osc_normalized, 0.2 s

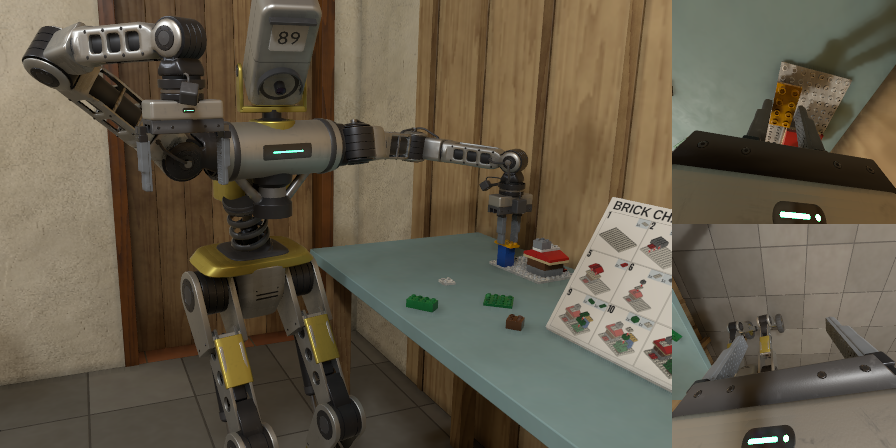R 369 -321 343, 0 0 -100, 0 -100 0, 110. L 196 621 82, 0 0 -100, 13 99 0, 33. Base. Camera 1286 -646 497, -81 53 -23, 55 84 1

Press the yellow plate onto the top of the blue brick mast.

[0.000, 0.000, 0.000, 0.000, 0.000, 0.000, -1.00, -0.001, 0.000, 0.006, 0.000, 0.000, 0.000, 0.34, 0.000, 0.000, 0.000]
